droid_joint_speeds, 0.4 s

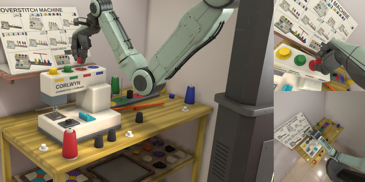R joints -22 31 108 -10 -100 10, 670 218 312, 5 1 -100, 99 11 5, 21, tips 20 35 148, 32 74 150, 7 76 150, -13 52 67. Torso joints 675. Base. Camera -618 661 615, 83 -47 -31, -48 -88 6

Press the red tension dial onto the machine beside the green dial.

[-0.01, -0.06, -0.05, 0.00, 0.10, 0.02, 0.94, 0.000, 0.000, 0.000, 0.000, 0.000, 0.000, 0.000, 0.000, 0.000, 0.000, 0.000, 0.000, 0.000, 0.000, 0.000, 0.000]
